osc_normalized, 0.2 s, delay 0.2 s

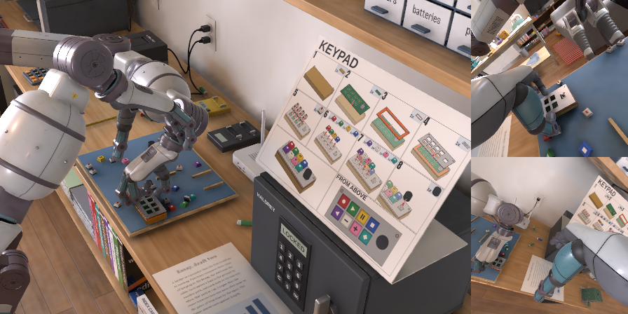R 498 -546 340, 0 0 -100, 100 0 0, 119, tips 21 -14 152, 30 130 154, 6 130 155. L 518 -361 50, -1 -3 -100, 99 15 -2, 28, tips 23 -25 135, 24 -92 137, 9 -55 85. Camera 243 -1536 1018, 34 75 -57, 92 -40 1

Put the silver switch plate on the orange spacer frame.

[0.000, 0.000, 0.000, 0.000, 0.000, 0.000, -1.00, 0.000, 0.000, 0.000, 0.000, 0.000, 0.000, 0.000, 0.000, 0.000, 0.000, 0.000, 0.000, 0.000, 0.000, 0.000, 0.57, 0.000, 0.000, 0.000, 0.000, 0.000, 0.000, 0.000, 0.000, 0.000]
